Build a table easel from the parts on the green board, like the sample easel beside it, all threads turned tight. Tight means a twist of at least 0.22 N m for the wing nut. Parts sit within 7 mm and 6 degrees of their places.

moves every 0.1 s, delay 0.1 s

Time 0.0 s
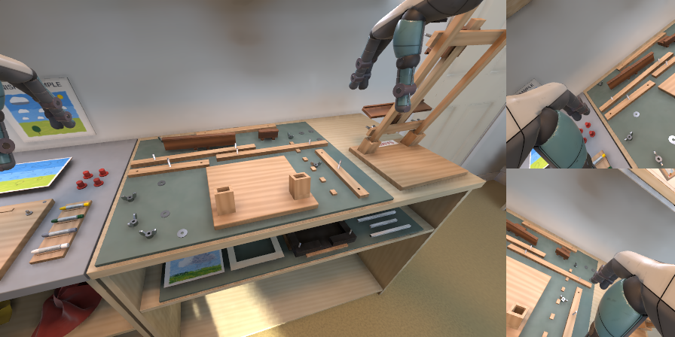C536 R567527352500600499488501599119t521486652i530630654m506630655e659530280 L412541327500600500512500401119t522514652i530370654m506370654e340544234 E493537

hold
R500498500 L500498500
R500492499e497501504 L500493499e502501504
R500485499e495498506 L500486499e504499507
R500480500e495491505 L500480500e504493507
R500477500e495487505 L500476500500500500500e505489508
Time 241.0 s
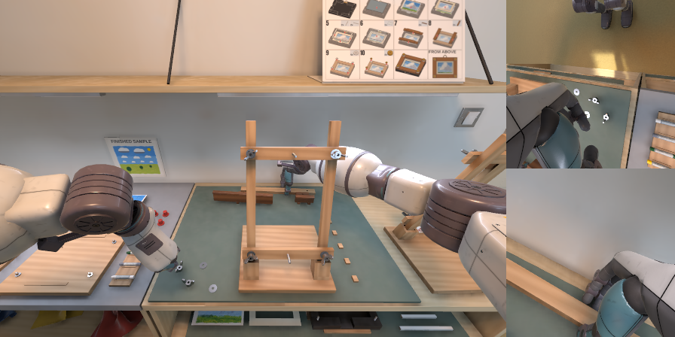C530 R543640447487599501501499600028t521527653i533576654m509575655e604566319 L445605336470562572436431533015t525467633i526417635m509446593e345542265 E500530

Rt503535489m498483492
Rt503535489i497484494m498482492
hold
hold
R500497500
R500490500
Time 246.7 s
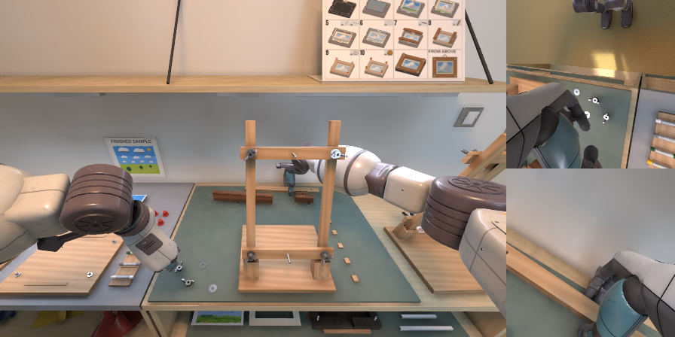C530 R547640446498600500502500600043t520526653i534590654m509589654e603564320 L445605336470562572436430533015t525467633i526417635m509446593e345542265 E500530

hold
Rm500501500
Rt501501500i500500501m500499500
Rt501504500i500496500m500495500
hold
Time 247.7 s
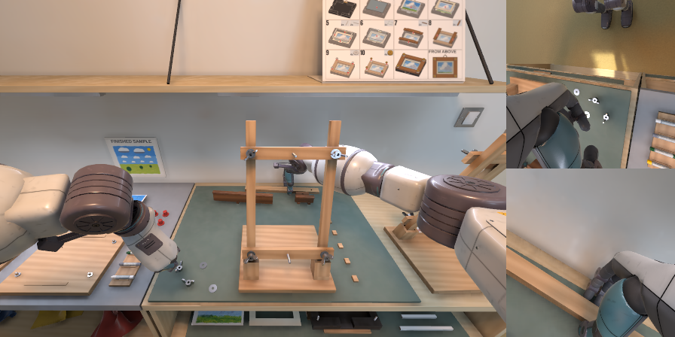C530 R547640447499600501504499600033t521531653i533586655m509583655e602564320 L445605336470562572436431533015t525467633i526417635m509446593e345542265 E500530

Rt500499500i500492499
Ri500491499
Rt501506498i499493498m500497499
Rt502521495i498488497m499490497
Rt503533490i497482494m499485495
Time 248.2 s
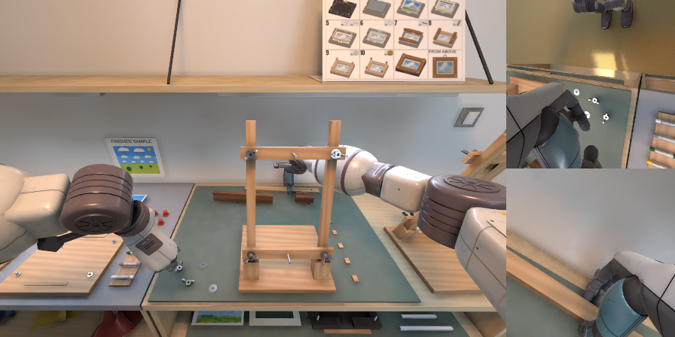C530 R547640447499600501505499600031t521532653i534582656m509585654e602564320 L445605336470562572436431533015t525467633i526417635m509446593e345542265 E500530

Rt504534488i497479493m499485494
hold
hold
R501497499e501494500
R501491499
R501483500
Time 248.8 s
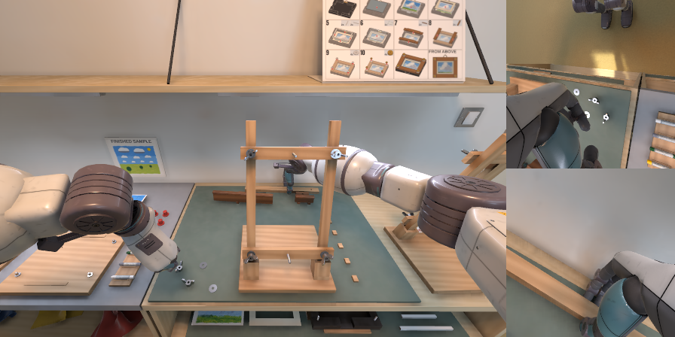C530 R547640446499600501504500600026t521536653i533582655m509582654e602564320 L445605336470562572436431533015t525467633i526417635m509446593e345542265 E500530

R501479499
R501481499
R500486500
hold
hold
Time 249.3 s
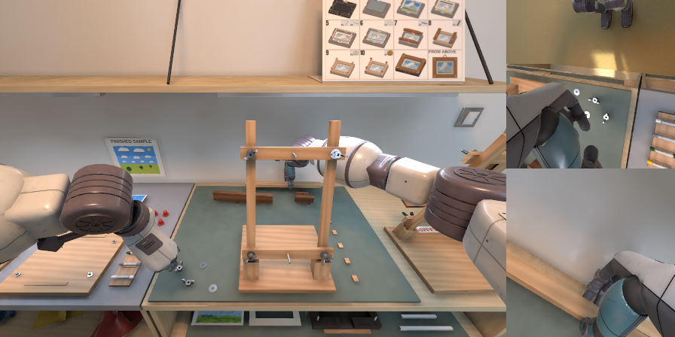C530 R547631446499600500504500600026t521536653i533582655m509582654e604560320 L445605336470562572436431533015t525467633i526417635m509446593e345542265 E500530

hold
hold
R502489498503497500500
R505478495507495499500e523489491
R512471491511493499500e536486484
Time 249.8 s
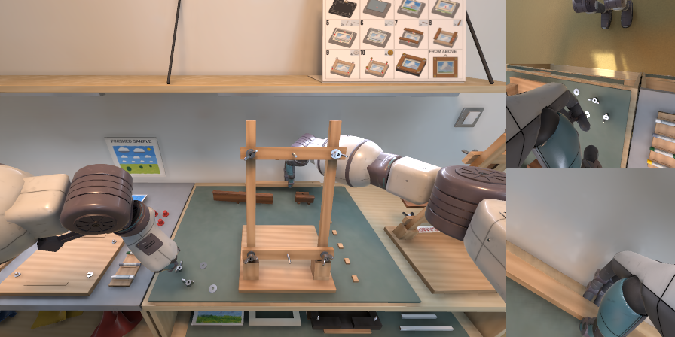C530 R547630446499600502502498600026t521536653i533582655m509582654e605559319 L445605336470562572436431533015t525467633i526417635m509446593e345542265 E500530

R517470486513491498500
R522470483514490497500
R522472481513489497500t503532488
R522475480513489497500
R521476480513489496500
